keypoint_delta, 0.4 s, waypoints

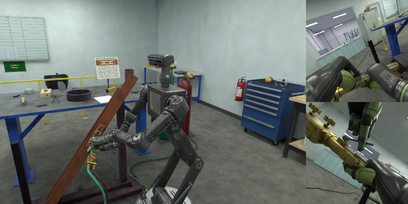R -488 834 1314, -70 58 -43, -53 -82 -24, 0, tips 76 59 99, 20 34 82, 6 28 75, -8 25 73, -19 25 74. L -417 750 1291, -44 88 19, 90 41 15, 0, tips 16 -41 123, 17 -53 125, 6 -44 67, -10 -40 59, -21 -39 54. Base. Camera 1606, 0 29 96, 100 -1 0

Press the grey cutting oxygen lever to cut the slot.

R498495502506504497505504497t492520490i500498497m500501496r500500498l502500495 L511481493500499501500499501t500496498i501505498m501499497r500499499l500499498
